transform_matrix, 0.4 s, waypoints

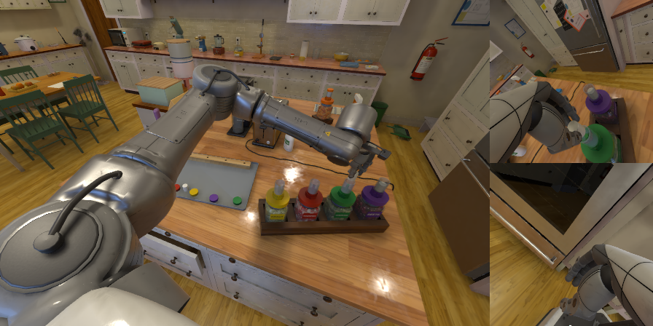R -19 -319 472, 0 1 -100, -93 -37 0, 30, tips 15 28 134, 25 74 135, 6 74 135, -11 74 131. L 703 16 1178, 0 0 -100, -94 34 0, 15, tips 16 -34 134, 26 -64 135, 7 -66 135, -12 -46 60. Base. Head 35 40. Camera 124 48 1602, 62 44 -65, 57 -82 0
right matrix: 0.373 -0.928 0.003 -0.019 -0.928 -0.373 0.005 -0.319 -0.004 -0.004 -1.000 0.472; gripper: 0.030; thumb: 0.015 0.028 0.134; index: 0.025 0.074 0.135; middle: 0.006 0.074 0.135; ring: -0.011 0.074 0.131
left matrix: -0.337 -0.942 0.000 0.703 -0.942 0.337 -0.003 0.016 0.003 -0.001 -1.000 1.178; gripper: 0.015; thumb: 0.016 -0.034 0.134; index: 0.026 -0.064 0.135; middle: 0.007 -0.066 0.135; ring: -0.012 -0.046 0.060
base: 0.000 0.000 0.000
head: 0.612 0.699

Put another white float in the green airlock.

right matrix: 0.373 -0.928 0.003 -0.020 -0.928 -0.373 0.004 -0.318 -0.002 -0.004 -1.000 0.472
left matrix: -0.337 -0.942 0.001 0.703 -0.942 0.337 -0.003 0.015 0.003 -0.002 -1.000 1.164; gripper: 0.000; thumb: 0.017 -0.052 0.129; index: 0.024 -0.056 0.132; middle: 0.006 -0.057 0.131
